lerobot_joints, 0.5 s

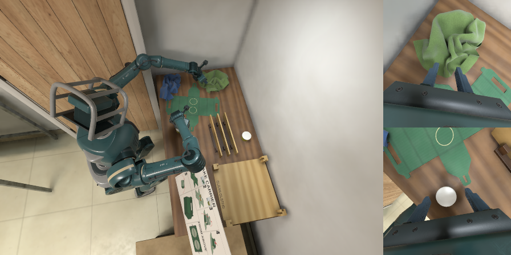R joints 115 20 -118 113 -86 54 45, 415 -14 83, 19 17 -97, 69 -72 0, 84. L joints 103 19 -132 51 -72 44 -147, 722 232 76, 51 2 -86, 4 -100 -1, 40. Torso joints 294. Base. Camera 196 -479 1179, 22 35 -91, 88 -47 4
{"right_j1.pos": 115.0, "right_j2.pos": 20.3, "right_j3.pos": -117.7, "right_j4.pos": 112.6, "right_j5.pos": -85.5, "right_j6.pos": 54.2, "right_j7.pos": 45.2, "right_grip.pos": 76, "left_j1.pos": 103.3, "left_j2.pos": 19.0, "left_j3.pos": -132.5, "left_j4.pos": 51.2, "left_j5.pos": -71.7, "left_j6.pos": 43.6, "left_j7.pos": -147.3, "left_grip.pos": 36, "t1.pos": 293.6, "forward.pos": 0.0, "left.pos": 0.0, "turn_left.pos": 0.0}

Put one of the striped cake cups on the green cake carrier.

{"right_j1.pos": 108.9, "right_j2.pos": 16.9, "right_j3.pos": -122.7, "right_j4.pos": 111.6, "right_j5.pos": -95.0, "right_j6.pos": 49.0, "right_j7.pos": 51.3, "right_grip.pos": 76, "left_j1.pos": 103.4, "left_j2.pos": 19.0, "left_j3.pos": -132.5, "left_j4.pos": 51.2, "left_j5.pos": -71.7, "left_j6.pos": 43.6, "left_j7.pos": -147.3, "left_grip.pos": 36, "t1.pos": 293.3, "forward.pos": 0.0, "left.pos": 0.0, "turn_left.pos": 0.0}
